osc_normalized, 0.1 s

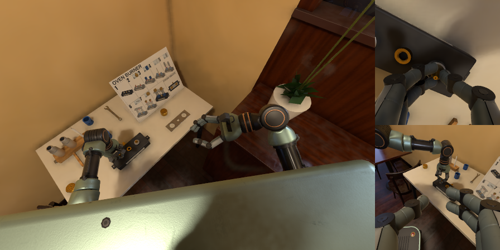R 334 -73 401, 11 88 -46, 99 -7 11, 24, tips 0 -21 145, 12 20 146, -12 20 146. L 424 319 68, 0 0 -100, -89 46 0, 1, tips 0 11 145, 12 -8 146, -12 -7 146. Base. Head -8 61. Camera 117 -10 874, 48 -7 -88, -15 -99 0

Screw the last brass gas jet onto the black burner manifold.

[0.000, 0.000, 0.000, 0.000, 0.000, 0.000, 0.62, 0.000, 0.000, 0.000, 0.000, 0.000, 0.000, 0.000, 0.000, 0.000, 0.005, 0.003, 0.000, 0.000, 0.002, -0.348, 1.00, 0.000, 0.000, 0.000, 0.000, 0.000, 0.000, 0.000, 0.000, 0.000, 0.000, 0.000, 0.000, 0.000, 0.000]
